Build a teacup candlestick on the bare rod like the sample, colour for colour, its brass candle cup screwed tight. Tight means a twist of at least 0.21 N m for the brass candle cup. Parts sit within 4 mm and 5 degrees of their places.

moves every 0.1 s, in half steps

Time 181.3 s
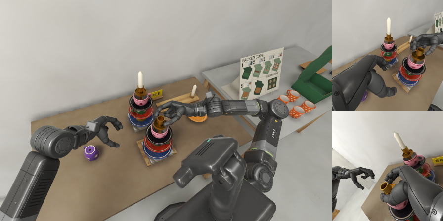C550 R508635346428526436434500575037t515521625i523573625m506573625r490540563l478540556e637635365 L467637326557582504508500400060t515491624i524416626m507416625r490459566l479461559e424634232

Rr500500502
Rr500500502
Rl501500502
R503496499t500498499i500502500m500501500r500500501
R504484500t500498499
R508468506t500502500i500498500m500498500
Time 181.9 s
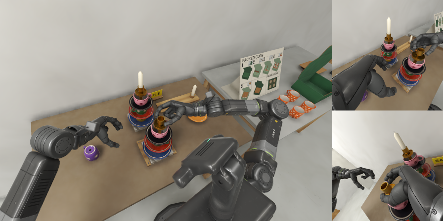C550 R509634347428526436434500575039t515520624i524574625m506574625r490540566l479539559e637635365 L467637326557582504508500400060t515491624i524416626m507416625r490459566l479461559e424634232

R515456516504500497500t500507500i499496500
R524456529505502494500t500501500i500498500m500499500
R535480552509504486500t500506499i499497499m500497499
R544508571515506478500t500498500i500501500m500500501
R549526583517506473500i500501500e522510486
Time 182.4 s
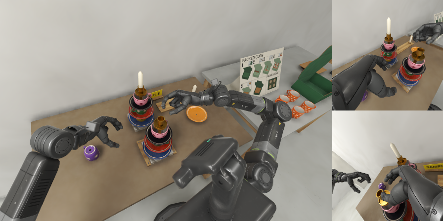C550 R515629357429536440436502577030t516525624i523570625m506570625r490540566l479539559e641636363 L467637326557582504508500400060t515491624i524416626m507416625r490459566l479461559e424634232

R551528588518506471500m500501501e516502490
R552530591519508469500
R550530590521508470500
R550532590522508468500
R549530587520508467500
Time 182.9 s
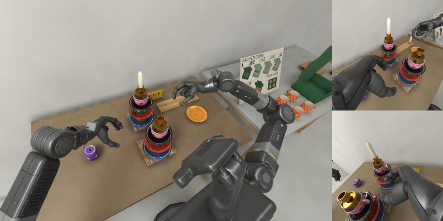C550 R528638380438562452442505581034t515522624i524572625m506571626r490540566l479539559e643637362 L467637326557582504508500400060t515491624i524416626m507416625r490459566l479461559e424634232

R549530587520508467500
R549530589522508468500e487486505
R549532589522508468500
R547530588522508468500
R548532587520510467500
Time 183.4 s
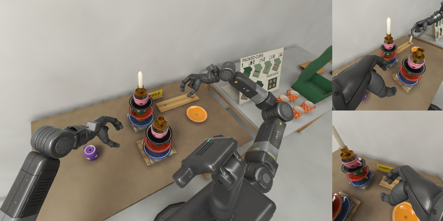C550 R541647404456584468449506586034t515522624i524572625m506571626r490540566l479539559e641634363 L467637326557582504508500400060t515491624i524416626m507416625r490459566l479461559e424634232

R549532589520510467500
R549532589522508468500
R549532589522508468500e475486510
R548534587522508468500
R547532588521508470500
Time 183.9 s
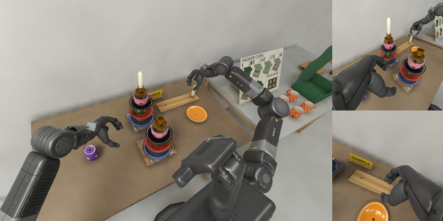C550 R555656427480597486456504590034t515522624i524572625m506571626r490540566l479539559e635632366 L467638326557582504508500400060t515491624i524416626m507416625r490459566l479461559e423634232

R543530582520508472500
R541530577516506475500
R532522559514504480500
R522516542510504487500
R510506520506502492500
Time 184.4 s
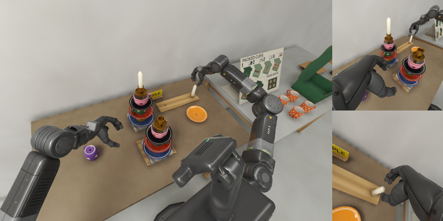C550 R564664445499600499461501592034t515522624i524572625m506571626r490540566l479539559e629632369 L467637326557582504508500400060t515491624i524416626m507416625r490459566l479461559e423634232

hold
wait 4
R499496497
hold
hold
R500510496
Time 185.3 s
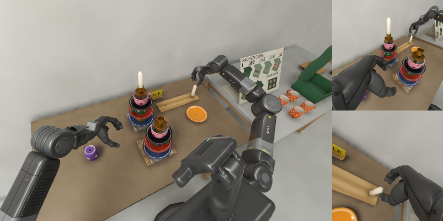C550 R565664446500600500461500592034t515522624i524572625m506571626r490540566l479539559e629632369 L467637326557582504508500400060t515491624i524416626m507416625r490459566l479461559e423634232

R500526496
R502542496
R501546498
R499542497
R499534497
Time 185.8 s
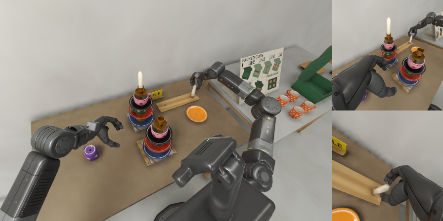C550 R565674446500600500461501592034t515522624i524572625m506571626r490540566l479539559e630636369 L467637326557582504508500400060t515491624i524416626m507416625r490459566l479461559e423634232

R501516498
R501504498
hold
Rt500502500i500498500m500497499
Rt500508500i500493500m500491499
Rt500511500i500489500m500488500
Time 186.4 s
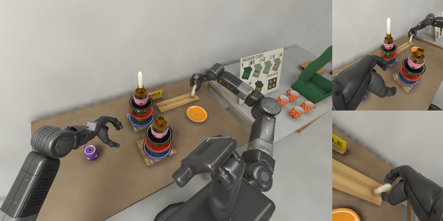C550 R565676446500600500461500592025t515526624i524568625m506566625r490540566l479539559e631636369 L467637326557582504508500400060t515491624i524416626m507416625r490459566l479461559e423634232

Rt500511500i500489500
Rt500505499i500498500m500498499
Rt501514495i499496498m500494496r500500497l500500498
Rt502522491i498492496m500490494
Rt501516494i499493497m500492496r500500497l501500497
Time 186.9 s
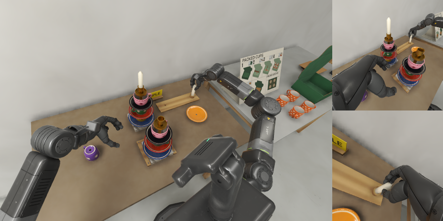C550 R565676446500600500461501592013t516534623i523562624m506562625r490540563l478540557e631636369 L467637326557582504508500400060t515491624i524416626m507416625r490459566l479461559e423634232

Ri499492497m499490496r500500497
Ri499492498l501501498
Rr500500497l500500498
Rl500500498
Rt500515495r500501497l500500498
hold
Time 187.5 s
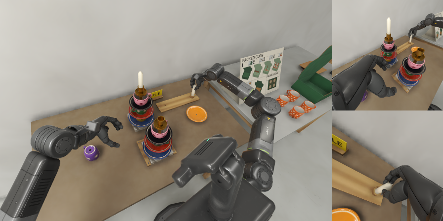C550 R565676446500600500461500592012t516534623i524561625m505561624r490540559l479540554e631636369 L467637326557582504508500400060t515491624i524416626m507416625r490459566l479461559e423634232

R501488498r500501498l500501498
R501472498
R497452492r500501498l500501498e494478499
R492440483500498500500
R481430465500492500500
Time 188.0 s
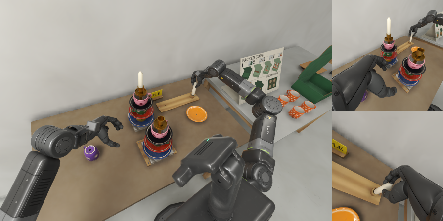C550 R564669445500600500461500592012t516534623i524561625m505561625r490542556l478541551e630633368 L467637326557582504508500400060t515491624i524416626m507416625r490459566l479461559e423634232

R469428443500488500500r499501499l500501500
R460424426500484500500
R456422420500482500500
R454422419500482500500t501517494r500501500
R454420419500482500500t500515495
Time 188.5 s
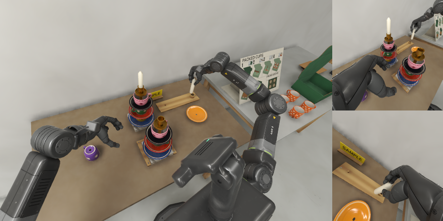C550 R555650428500600500449500586012t516534623i524561625m505561625r489543556l478542551e630627367 L467637326557582504508500400060t515491624i524416626m507416625r490459566l479461559e423634232

R456422420500482500500e483460494
R457422418498482499500
R455420417498482499500
R455424417500482500500
R455428417500482500500
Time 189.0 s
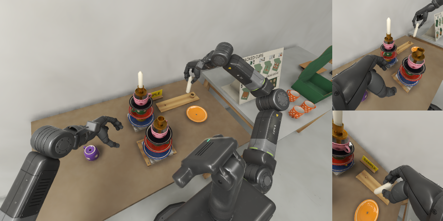C550 R543631408500600500437500577012t515533623i524561625m505561625r490543556l478542551e625618365 L467637326557582504508500400060t515491624i524416626m507416625r490459566l479461559e424634232

R454432414500482500500
R451440411500482500500
R449446407500482500500e463458489
R448452405498482499500e462458487
R447458402497482501500
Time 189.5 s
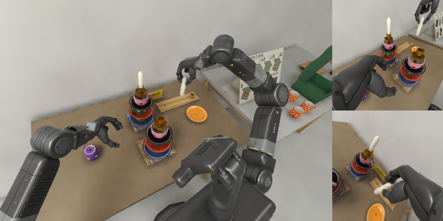C550 R531617386501600500425500566012t515533623i524560625m505561625r490543556l478542551e617607363 L467637326557582504508500400060t515491624i524416626m507416625r490459566l479461559e424634232

R445466401499482502500e450476498
R446468399500482500500e445478499
R448472400500484500500e444474491
R446472399500484500500e446468483
R446472399500482500500e446466479
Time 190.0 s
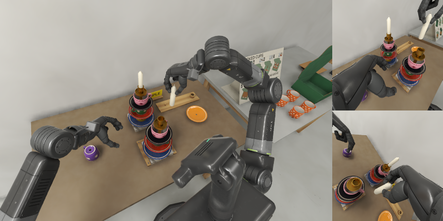C550 R516610361501600500416500554012t515533623i524560625m505561625r490543556l478542551e604600360 L467638326557582504508500400060t515491624i524416626m507416625r490459566l479461559e423634232

R450472405500482500500e447466477
R461486424499486502500
R477506451497492501500
R490516480t501517494i498492497m501490496
Rt500515495i498493497m501491496
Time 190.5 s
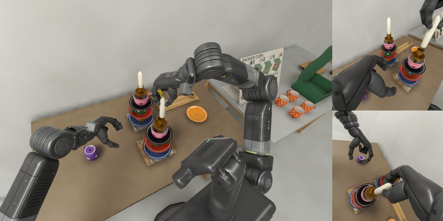C550 R507608345501600500411501546012t515533623i524560625m505561625r490543556l478542551e595596357 L467637326557582504508500400060t515491624i524416626m507416625r490459566l479461559e424634232

R503500499
Ri499493498
hold
hold
hold
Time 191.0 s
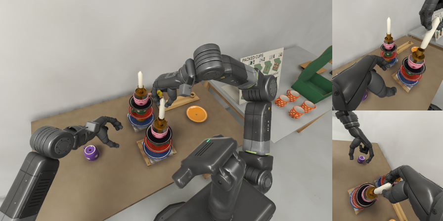C550 R507609345501600500411501546013t515533623i524560625m507562625r490543556l478542551e595596357 L467637326557582504508500400060t515491624i524416626m507416625r490459566l479461559e424634232

R505500503
hold
R506498501
Rt502516495
hold
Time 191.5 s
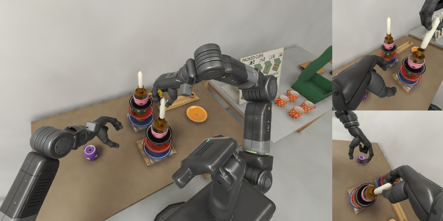C550 R508609345501600499411501546013t515533623i524560625m507562625r490543556l478542551e596596358 L467637326557582504508500400060t515491624i524416626m507416625r490459566l479461559e424634232

R503498499
hold
R503506499501500503500
R503514499499500506500
R504518500
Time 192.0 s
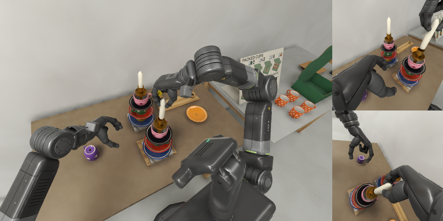C550 R507610345499600500411499546013t515533624i524560625m507562625r490543556l478542551e597597358 L467637326557582504508500400060t515491624i524416626m507416625r490459566l479461559e424634232

R504516502
R503514499
R501514498
hold
R503502499
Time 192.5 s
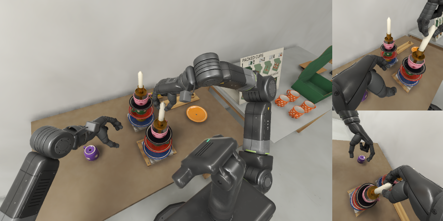C550 R507614345498600499411499546013t515533624i524560625m507561625r490543556l478542551e598599360 L467637326557582504508500400060t515491624i524416626m507416625r490459566l479461559e424634232

hold
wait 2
R502506501
R504514502
R504516502
R504514500t502512496i499495498m499493497
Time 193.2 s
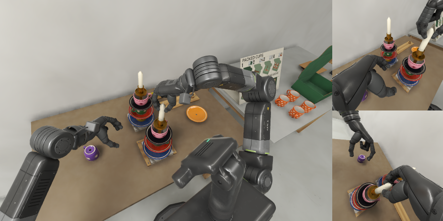C550 R507617345498600499411498546013t515533624i524560625m507562625r490543556l478542551e599600361 L467637326557582504508500400060t515491624i524416626m507416625r490459566l479461559e424634232

R503508499t501504499i500498499m500498499
Rt500499500i500501500m500501500
Rt500499500i500501500m501501500
Rt500498500i500502500m500502500
Rt500498500i500502500m500502500
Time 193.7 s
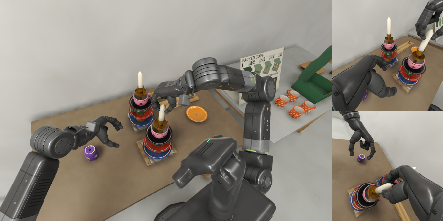C550 R507618345498600499411498546017t515531624i524562625m507563625r490543556l478542551e599600361 L467637326557582504508500400060t515491624i524416626m507416625r490459566l479461559e424634232

Rt500497500i500504500m500504500
Ri500502500m500503500
Rt500497500i500503500r500498503l501498503
Rr500499503l500499503
Ri500502501r500498507l500499504
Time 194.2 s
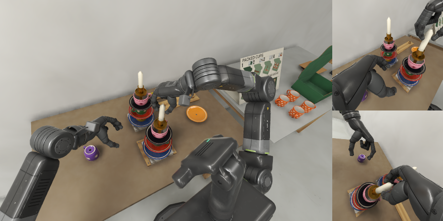C550 R507618345498600499411499546024t515527624i524566625m506567625r490542558l478541553e599600361 L467637326557582504508500400060t515491624i524416626m507416625r490459566l479461559e424634232

Rt500499501r500500504l500499502
Rm500501501l501498504
Rr500500502
Rr500500502l501499503
Rr500500502
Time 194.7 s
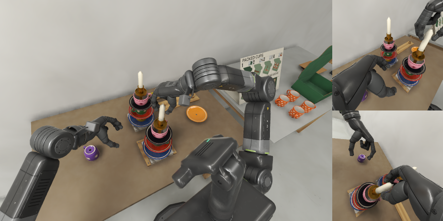C550 R507618345498600499411499546027t515526625i524567626m507568626r490541564l479539558e599600361 L467637326557582504508500400060t515491624i524416626m507416625r490459566l479461559e424634232

R503492499r500500502l500500502
R503480499
R505464498r500499501
R510452498e501482485
R529452496t500495500i500505500m500504500
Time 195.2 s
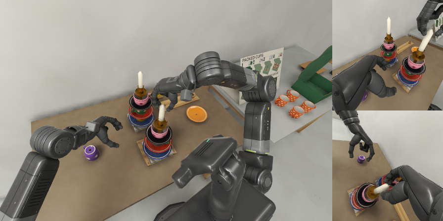C550 R508612345498600499411499546027t515526625i524567626m507568626r490541566l478539560e598598359 L467637326557582504508500400060t515491624i524416626m507416625r490459566l479461559e424634232

R554462493t500490500i500510500m500510500e526504501
R578474490t500485500i500515500m500515500e539518512
R591484490t500483500i500517500m500517500
R595488490t500487500
R592488488
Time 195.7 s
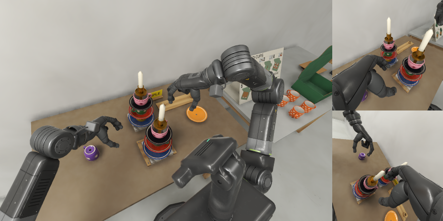C550 R526606343497600499411498546065t515507625i524587626m507587626r490540566l478539560e610601360 L467637326557582504508500400060t515491624i524416626m507416625r490459566l479461559e424634232

R573492490
R553494492
R531496495
R515496496
hold
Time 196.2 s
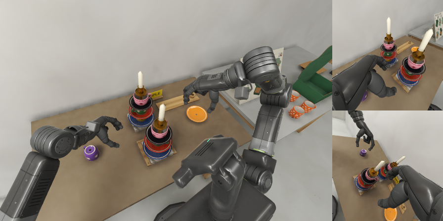C550 R538605342498600499411498546069t515504625i524589626m507589626r490540566l478539560e618603360 L467637326557582504508500400060t515491624i524416626m507416625r490459566l479461559e424634232

hold
hold
hold
hold
R501498498
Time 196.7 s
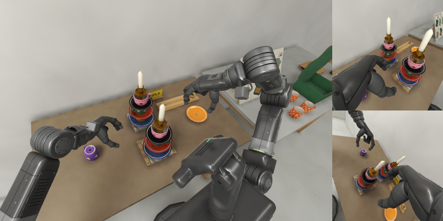C550 R538605342498600499411499546069t515504625i524589626m507589626r490540566l478539560e618603360 L467637326557582504508500400060t515491624i524416626m507416625r490459566l479461559e424634232

hold
hold
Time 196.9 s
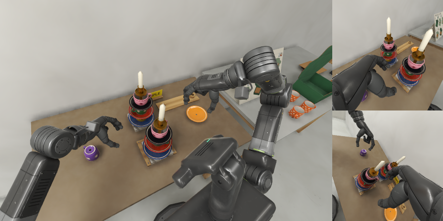C550 R538605342498600499411499546069t515504625i524589626m507589626r490540566l478539560e618603360 L467637326557582504508500400060t515491624i524416626m507416625r490459566l479461559e424634232

R501498498
hold
hold
hold
hold
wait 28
done
